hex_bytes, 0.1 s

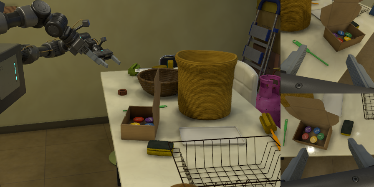R -186 393 1524, 67 71 21, 31 -1 -95, 78. L -165 566 2074, 64 36 -68, -73 0 -68, 78. Base. Camera 800, -1 34 94, 100 2 0

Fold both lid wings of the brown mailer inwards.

8008008008008008004A08008008008008008004A78188007ED
